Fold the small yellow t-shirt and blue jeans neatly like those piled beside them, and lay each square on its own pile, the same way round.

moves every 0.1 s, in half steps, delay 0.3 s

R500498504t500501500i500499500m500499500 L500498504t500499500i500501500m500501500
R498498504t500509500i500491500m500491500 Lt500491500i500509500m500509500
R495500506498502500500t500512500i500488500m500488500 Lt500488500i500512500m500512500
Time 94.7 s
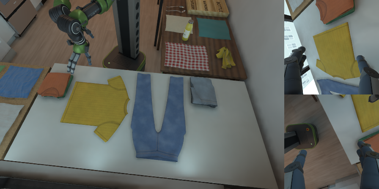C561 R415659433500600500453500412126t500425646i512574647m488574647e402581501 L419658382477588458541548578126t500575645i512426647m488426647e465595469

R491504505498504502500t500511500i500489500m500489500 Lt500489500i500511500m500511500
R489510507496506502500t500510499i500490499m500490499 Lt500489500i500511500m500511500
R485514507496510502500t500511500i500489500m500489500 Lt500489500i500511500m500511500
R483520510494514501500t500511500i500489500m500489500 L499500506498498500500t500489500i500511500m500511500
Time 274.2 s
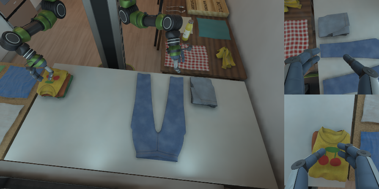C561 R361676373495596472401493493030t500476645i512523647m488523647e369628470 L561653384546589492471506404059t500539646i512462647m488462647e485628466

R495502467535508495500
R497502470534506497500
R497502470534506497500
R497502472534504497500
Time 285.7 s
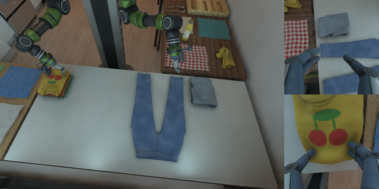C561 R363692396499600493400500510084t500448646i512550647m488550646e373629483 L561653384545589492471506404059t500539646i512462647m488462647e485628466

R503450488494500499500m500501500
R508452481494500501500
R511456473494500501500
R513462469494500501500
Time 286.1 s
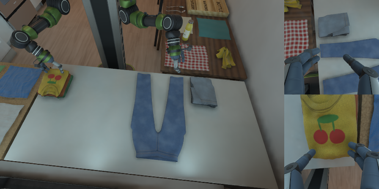C561 R364684395499600492400500510083t500449645i512550647m488549647e373629483 L561653384546589492471506404059t500539646i512462647m488462647e485628466

R513470467494500499500
R513476469494500499500
R510484479
hold
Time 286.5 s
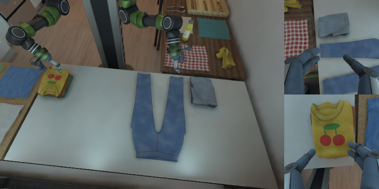C561 R365678391498599489400500510083t500449645i512550647m488550647e372629482 L561653384546589492471506404059t500539646i512462647m488462647e485628466

R502496496498500500500
hold
hold
hold
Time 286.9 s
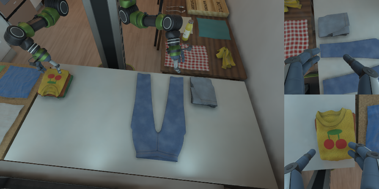C561 R367674386499599486400500510083t500449645i512550647m488550647e371629479 L561653384546589492471506404059t500539646i512462647m488462647e485628466

hold
L498498500
L496498500 B501500502
L494498499500502500500 B501500503
L492500499 B502501504
L490500497 B502501504
L488500495500502500500 B503501506
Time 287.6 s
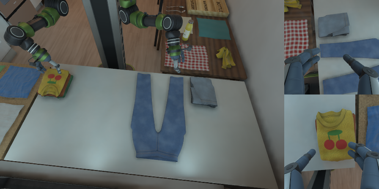C561 R367674386499599486400500510083t500449645i512550647m488550647e371629479 L561653384546589492471506404059t500539646i512462647m488462647e485628466

L484498495500504500500 B503501507
L482498494 B504501508
L481498492500504500500 B504501508
L479498492500504500500 B504501509
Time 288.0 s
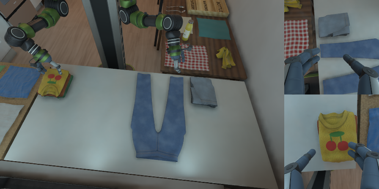C561 R369674384499599486400500508083t500449645i512550647m488550647e372629477 L562653384546589492472506404059t500539646i512462647m488462647e486628466

L477498490500506500500 B505501510
L475498490498506500500 B505502512
L473500487498508500500 B506502513
L471500487500508500500 B506502513
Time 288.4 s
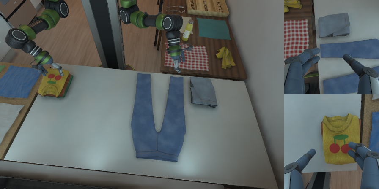C561 R372674381499599486400500506083t500449645i512550647m488550647e373629474 L562653384546589493472506404059t500539646i512462647m488462647e486629466

L469500487500508500500 B507502514
L465498485500508500500 B507502515
L465498485500508500500 B507502516
L463498484500508500500 B508502517
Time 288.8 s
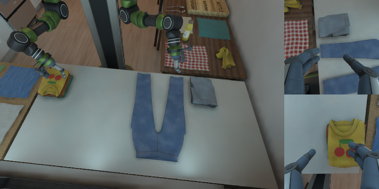C561 R377674377500599486400500502083t500449645i512550647m488550647e374629469 L562653385546589492471506404059t500539646i512462647m488462647e486629467

L461498484500508500500 B508503518
L459500482500508500500 B509503518
L459500482500510502500 B509503519
L458500482500510502500 B509503520
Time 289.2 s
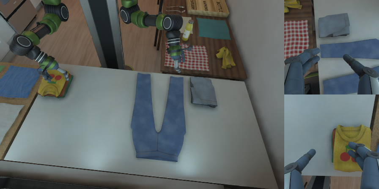C561 R383674371500599486400500498083t500449645i512550647m488550647e376629464 L562653385546588492472506404059t500539646i512462647m488462647e487629468

L456498480498510500500 B509503520
L454498480498510500500 B510503521
L454498480500512500500 B510503522
L452498477500512500500 B510503522
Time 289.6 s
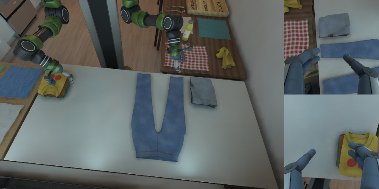C561 R391674365501599486400500492083t500449645i512550647m488550647e379629457 L562653385545589493472506404059t500539646i512462647m488462647e488629468

L450500477500512500500 B510503522
L450500477500512500500 B511503523
L448500477500512500500 B511503524
L448498475500512500500 B511504524
